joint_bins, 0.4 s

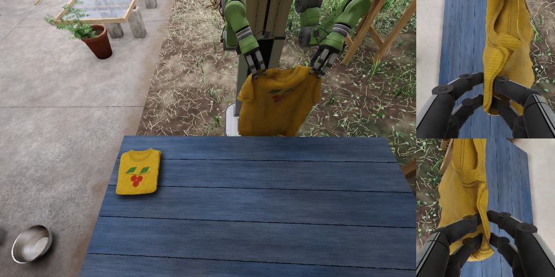R joints -2 -26 61 113 81 -142 66, 458 -84 1163, 52 43 -74, 81 1 58, 0, tips 17 -7 148, 18 8 149, -18 8 149, -18 -7 149. L joints 11 -30 66 110 90 -144 60, 456 141 1163, 53 -41 -74, -81 0 -58, 0, tips 19 7 147, 18 -8 147, -18 -7 148, -18 9 148. Torso joints 792. Base. Camera 1173 -219 1750, -55 -8 -83, -6 100 -6

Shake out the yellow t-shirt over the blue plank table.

126 128 116 130 117 136 121 0 128 128 128 128 128 128 128 128 128 128 128 128 125 129 116 130 117 135 121 0 128 128 128 128 128 128 128 128 128 128 128 128 128 128 128 128
